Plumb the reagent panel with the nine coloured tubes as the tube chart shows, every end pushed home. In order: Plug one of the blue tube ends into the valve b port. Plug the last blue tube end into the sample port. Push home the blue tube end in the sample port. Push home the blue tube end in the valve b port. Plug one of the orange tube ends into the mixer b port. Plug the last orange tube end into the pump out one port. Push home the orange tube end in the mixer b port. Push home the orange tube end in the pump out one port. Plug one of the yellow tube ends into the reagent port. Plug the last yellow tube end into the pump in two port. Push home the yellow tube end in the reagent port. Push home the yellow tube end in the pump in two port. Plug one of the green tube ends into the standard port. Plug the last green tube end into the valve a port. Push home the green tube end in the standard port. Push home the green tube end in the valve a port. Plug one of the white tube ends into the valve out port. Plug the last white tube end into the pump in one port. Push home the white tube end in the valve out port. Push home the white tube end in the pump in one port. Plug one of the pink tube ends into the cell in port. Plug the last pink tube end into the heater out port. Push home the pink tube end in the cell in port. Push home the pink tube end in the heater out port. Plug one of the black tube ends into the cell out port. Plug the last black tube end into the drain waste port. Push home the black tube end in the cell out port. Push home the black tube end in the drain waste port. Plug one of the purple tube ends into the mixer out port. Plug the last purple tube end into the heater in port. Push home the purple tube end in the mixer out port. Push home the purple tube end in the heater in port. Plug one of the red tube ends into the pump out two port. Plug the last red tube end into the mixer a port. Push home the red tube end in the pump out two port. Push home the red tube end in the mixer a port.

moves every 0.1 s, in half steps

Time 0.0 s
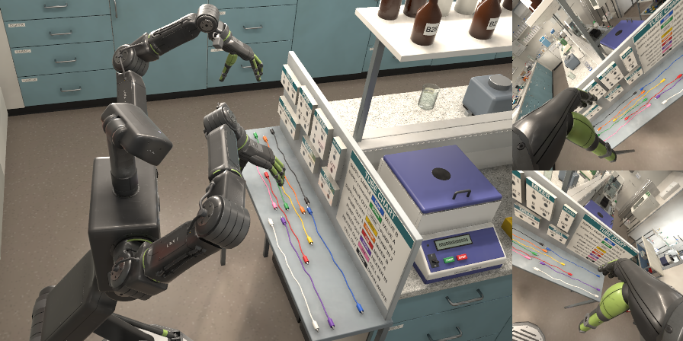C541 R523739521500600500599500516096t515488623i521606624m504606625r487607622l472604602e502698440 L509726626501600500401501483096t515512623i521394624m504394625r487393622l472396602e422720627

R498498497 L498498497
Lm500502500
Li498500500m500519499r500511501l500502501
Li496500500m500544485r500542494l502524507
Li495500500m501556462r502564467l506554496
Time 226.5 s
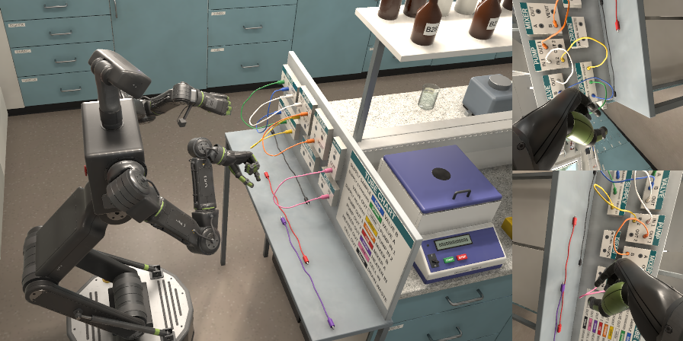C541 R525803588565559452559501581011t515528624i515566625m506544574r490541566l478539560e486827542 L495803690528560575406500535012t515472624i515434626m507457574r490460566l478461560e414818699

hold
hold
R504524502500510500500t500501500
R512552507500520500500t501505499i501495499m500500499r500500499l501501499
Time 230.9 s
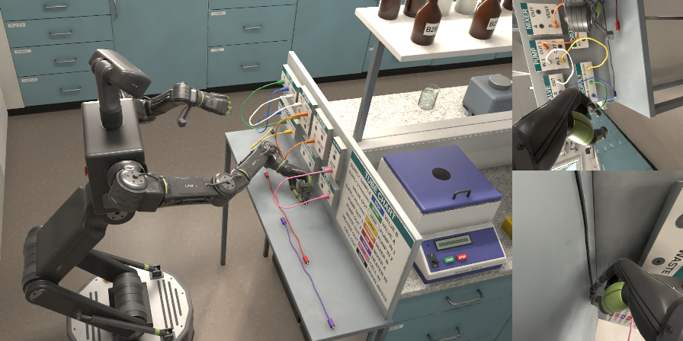C541 R574837603527559424596492527001t515535624i517557626m506544570r490540562l479539556e497797569 L495803689528560575406500535012t515472624i515434626m507457574r490460566l478461560e414818699

Rm500500497r500500497l501501498
Rm500500497r500500497l500500498
R497498499
R494490499500496500500m500500497r500501497l500500498
R488480496500492500500e518496470
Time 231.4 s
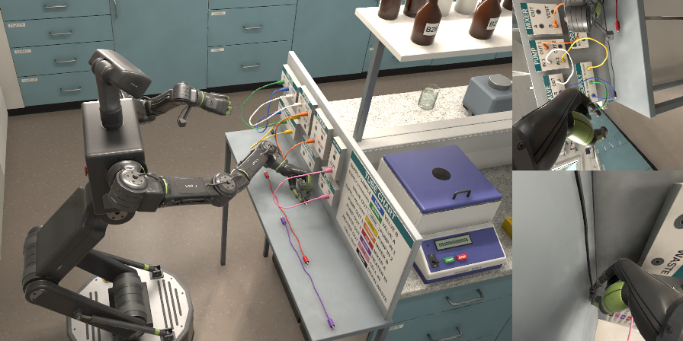C541 R573837604528559424595492529001t515534624i517557626m506544567r491540559l479539553e498797569 L495803689528560575406500535012t515472624i515434626m507457574r490460566l478461560e414818699

R474470491500486500500m500500497l500501498e530496441
R459464487501478502500e532504422
R451462485501474502500t503513496m500501498r499501499l500501499e526506421
R452462487500474500500
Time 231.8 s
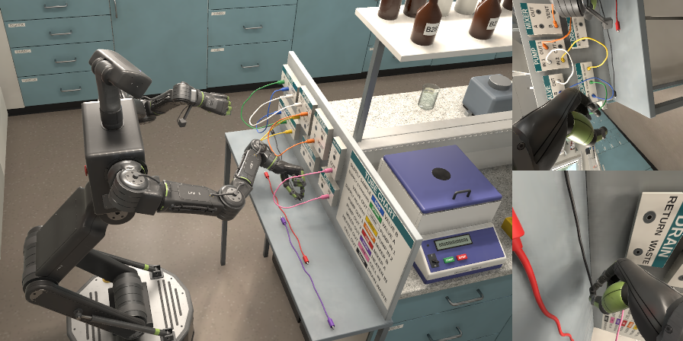C541 R566830602538560429590492542001t515534624i517557626m506544564r490541557l479540552e504798553 L495803689528560575406500535012t515472624i515434626m507457574r490460566l478461560e414818699

R464472490500480500500
Ri501486495r500501499l500501499
hold
hold
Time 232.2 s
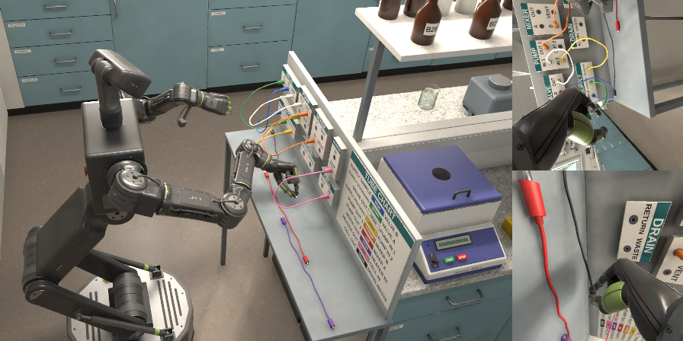C541 R562827602545559433586492550002t516534624i516557626m506545563r490542556l478541551e505798547 L495803689528560575406500535012t515472624i515434626m507457574r490460566l478461560e414818699

hold
R498496497
hold
R479496490498502501500
